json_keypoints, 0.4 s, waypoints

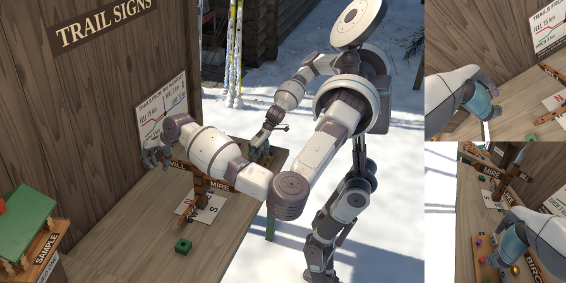R 426 -38 111, -4 4 -100, 59 81 1, 39, tips 21 17 153, 21 100 154, 9 54 92. L 628 560 426, 0 0 -100, -100 -1 0, 26, tips 21 -35 153, 30 -81 155, 6 -81 154. Base. Camera -112 1559 1347, 38 -74 -56, -90 -43 -3
{"right": {"points": [430.7, -43.4, 230.9, 408.8, -62.2, 110.7, 444.0, -14.5, 111.4], "thumb": [21.2, 17.1, 153.1], "index": [21.0, 99.6, 154.3], "middle": [8.6, 54.1, 92.3]}, "left": {"points": [627.6, 560.6, 545.6, 605.0, 560.2, 425.5, 651.1, 560.6, 425.7], "thumb": [21.2, -34.6, 153.1], "index": [30.1, -80.7, 154.7], "middle": [6.0, -81.4, 154.2]}, "base": [0.0, 0.0, 0.000]}

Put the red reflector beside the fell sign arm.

{"right": {"points": [410.9, -64.7, 197.4, 395.8, -90.1, 77.3, 425.8, -38.4, 77.5], "thumb": [21.3, 16.6, 153.1], "index": [21.1, 100.1, 154.3], "middle": [8.7, 54.1, 92.5]}, "left": {"points": [627.1, 561.3, 544.2, 604.5, 561.2, 424.1, 650.7, 561.5, 424.3], "thumb": [21.0, -34.6, 153.3], "index": [30.1, -80.9, 154.8]}, "base": [-0.1, 0.2, 0.000]}
